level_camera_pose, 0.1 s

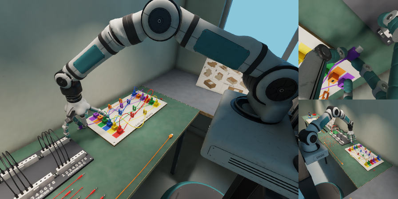R -283 511 548, 4 100 5, -66 -1 75, 42, tips 0 -15 147, 74 -24 147, 7 12 148, -34 46 147, -112 -36 129. Base. Camera 1367, 4 54 84, 100 -7 0
R429628387504600505434499575042t500500500i500500500m500500500r500500500l500500500 B500500500

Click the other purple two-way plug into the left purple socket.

R430629389504600505434498575027t500503499m498495498r500501499
